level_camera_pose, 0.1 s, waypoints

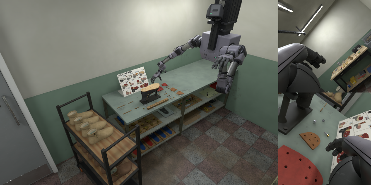R 206 1141 2055, 1 100 -4, -87 -1 -49, 96, tips 15 -24 117, 27 117 117, 5 118 118, -17 118 115, -41 109 98. L 504 499 1026, -40 75 -52, 63 64 44, 96, tips 15 12 123, 26 -105 124, 5 -106 125, -16 -106 122, -40 -102 103. Base. Camera 1232, -2 54 84, 100 3 0
R551785764501600496413499451096t500500500i500500500m500500500r500500500l500500500 L626625506460575448563564544096t500500500i500500500m500500500r500500500l500500500 B500500500

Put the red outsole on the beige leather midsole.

R555795754502600497413500451096i500499501l499503497
